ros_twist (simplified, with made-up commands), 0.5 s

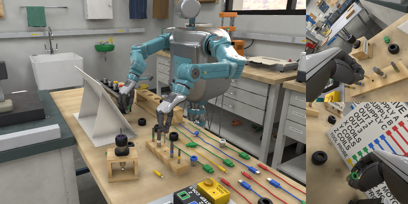R 577 141 67, 0 0 -100, 94 34 0, 17, tips 15 30 124, 24 62 125, 6 62 125. L 606 556 122, 0 0 -100, -97 -25 0, 0, tips 15 -41 124, 24 -50 125, 7 -49 125. Base. Camera 1049 1247 521, -46 -82 -34, -87 49 0

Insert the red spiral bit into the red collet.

right_twist: {linear: {x: 0.051, y: -0.095, z: 0.130}, angular: {x: 0.00, y: 0.00, z: 0.00}}
right_gripper: {position: 0.002}
right_thumb: {thumb_x: 0.000, thumb_y: 0.013, thumb_z: -0.007}
right_index: {index_x: -0.001, index_y: -0.007, index_z: -0.005}
right_middle: {middle_x: -0.001, middle_y: -0.007, middle_z: -0.004}
left_twist: {linear: {x: -0.012, y: -0.125, z: 0.222}, angular: {x: -0.01, y: 0.00, z: -0.11}}
left_gripper: {position: 0.000}
left_thumb: {thumb_x: 0.000, thumb_y: 0.000, thumb_z: 0.000}
left_index: {index_x: 0.000, index_y: 0.000, index_z: 0.000}
left_middle: {middle_x: 0.000, middle_y: 0.000, middle_z: 0.000}
cmd_vel: {linear: {x: 0.000, y: 0.000}, angular: {z: 0.000}}
